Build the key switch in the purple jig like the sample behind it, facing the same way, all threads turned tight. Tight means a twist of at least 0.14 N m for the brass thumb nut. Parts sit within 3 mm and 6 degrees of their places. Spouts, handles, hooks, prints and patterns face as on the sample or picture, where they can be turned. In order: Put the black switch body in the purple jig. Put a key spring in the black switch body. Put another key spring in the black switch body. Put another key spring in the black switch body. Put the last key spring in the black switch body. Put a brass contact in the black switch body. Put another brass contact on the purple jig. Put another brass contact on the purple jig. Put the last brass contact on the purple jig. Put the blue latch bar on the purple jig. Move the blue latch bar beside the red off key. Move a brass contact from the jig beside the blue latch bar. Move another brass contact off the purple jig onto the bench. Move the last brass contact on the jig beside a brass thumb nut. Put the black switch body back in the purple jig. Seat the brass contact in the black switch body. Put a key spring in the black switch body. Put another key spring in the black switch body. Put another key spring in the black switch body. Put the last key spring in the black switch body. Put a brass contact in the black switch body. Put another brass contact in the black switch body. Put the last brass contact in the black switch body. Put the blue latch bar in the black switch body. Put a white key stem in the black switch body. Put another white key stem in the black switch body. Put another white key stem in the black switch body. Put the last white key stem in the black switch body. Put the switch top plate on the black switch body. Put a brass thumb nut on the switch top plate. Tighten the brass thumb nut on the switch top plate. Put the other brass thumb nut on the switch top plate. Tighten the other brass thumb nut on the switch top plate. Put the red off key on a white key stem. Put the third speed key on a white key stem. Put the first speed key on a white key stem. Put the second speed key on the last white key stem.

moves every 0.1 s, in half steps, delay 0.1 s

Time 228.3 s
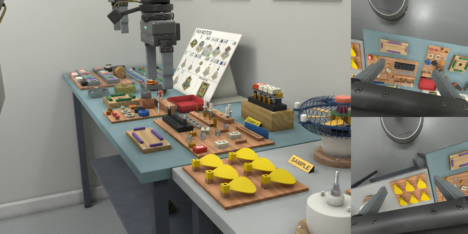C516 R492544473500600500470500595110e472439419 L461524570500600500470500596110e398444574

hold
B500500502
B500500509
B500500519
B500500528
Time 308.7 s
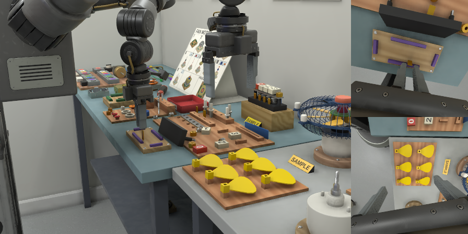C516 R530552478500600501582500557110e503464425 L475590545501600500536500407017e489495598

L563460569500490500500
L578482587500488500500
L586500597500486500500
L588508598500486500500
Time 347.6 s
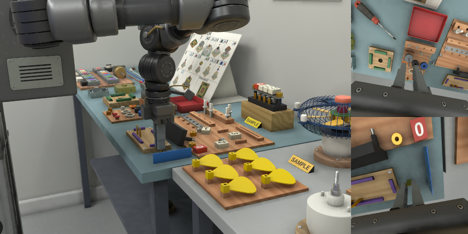C516 R488599521499600500536500407011e527505482 L479552645500600500536500407017e428467675

hold
hold
R500500500500500500510
R500500500500500500506
hold
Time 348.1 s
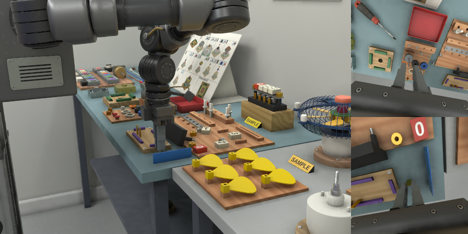C516 R488600521499600500536500407011e527506483 L479551645500600500536500407017e428467675

hold
hold
hold
hold
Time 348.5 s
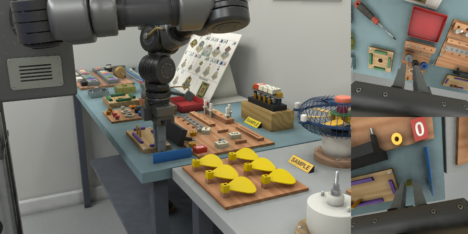C516 R488600521499600500536500407017e527506483 L479551645500600500536500407017e428467675

hold
R501494498
R500484500
R498464503
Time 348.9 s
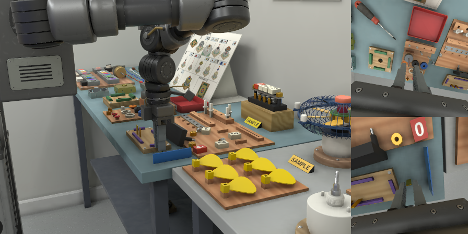C516 R488599521499600500536500407017e527505482 L479552645500600500536500407017e428467675

R494446510e493444512
R481436531e486432538
R469440554
R454456582
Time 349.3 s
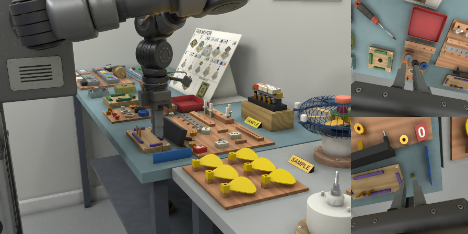C516 R486589525500600500536500407017e526496485 L479551645500600500536500407017e428467674

R445476598
R443492601
R448504590
R461512563
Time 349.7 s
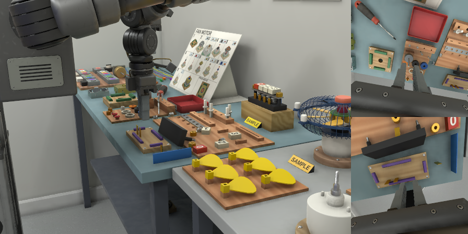C516 R476584544500600500536500407017e519490506 L479552645500600500536500407017e428467675

R478514536501500498500
R493508515
hold
R500500500
